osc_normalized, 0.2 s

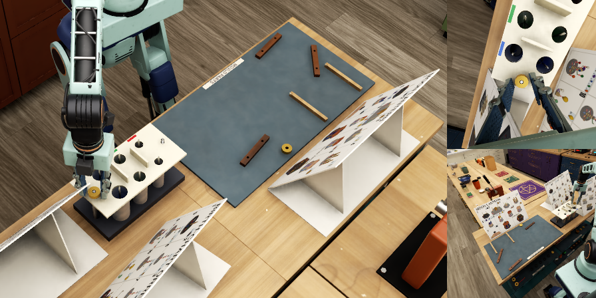R 501 -389 143, 0 0 -100, 71 70 0, 36. Base. Camera 1296 -801 1539, -41 42 -81, 62 78 9

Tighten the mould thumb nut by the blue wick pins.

[0.000, 0.000, 0.000, -0.001, 0.001, 0.009, 0.75, 0.000, 0.000, 0.000]
